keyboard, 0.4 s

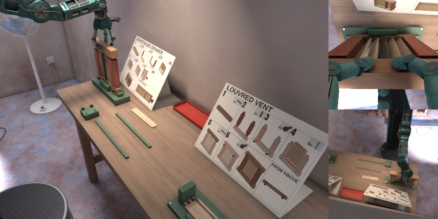R -316 456 1329, 0 100 0, 9 0 -100, 39, tips 0 -26 151, 22 13 151, -27 16 152. Base. Camera 737, 0 55 84, 100 1 0

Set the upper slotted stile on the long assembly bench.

> d1 r3 x15
